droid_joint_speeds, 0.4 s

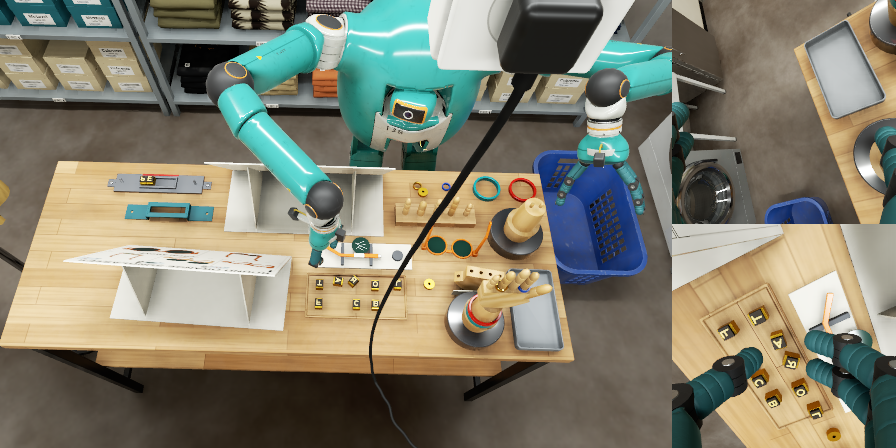R joints 115 64 -100 91 112 -79 -111, 509 -224 1027, 0 0 -100, -91 42 0, 30, tips 0 -24 145, 12 22 146, -12 23 147. L joints 68 92 -23 127 -102 96 -68, 453 346 1170, 63 17 -76, -34 -82 -46, 126, tips 0 75 145, 12 -74 147, -12 -74 147. Torso joints 474. Base. Camera 961 -209 2066, -45 1 -89, -1 100 1

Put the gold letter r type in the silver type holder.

[-0.18, -0.45, -0.06, -0.22, -0.10, 0.25, 0.17, 0.77, 0.000, 0.000, 0.000, 0.000, 0.000, 0.000, 0.000, 0.000, 0.000, 0.01, 0.01, 0.01, 0.00, 0.01, 0.00, 0.00, 0.00, 0.000, 0.000, 0.000, 0.000, 0.000, 0.000, 0.000, 0.000, 0.000, -0.003, 0.000, 0.000, 0.000]
